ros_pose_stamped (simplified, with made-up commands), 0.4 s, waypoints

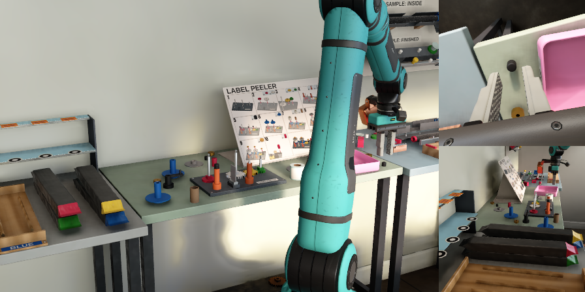R 542 -366 48, 0 0 -100, -26 97 0, 26. Camera -1042 405 568, 95 -15 -28, -16 -99 -1
pose: {position: {x: 0.5415, y: -0.3661, z: 0.0485}, orientation: {x: 0.129, y: -0.992, z: 0.002, w: 0.000}}
gripper: {position: 0.0262}

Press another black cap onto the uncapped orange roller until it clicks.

pose: {position: {x: 0.5417, y: -0.3652, z: 0.0168}, orientation: {x: 0.129, y: -0.992, z: 0.002, w: 0.001}}
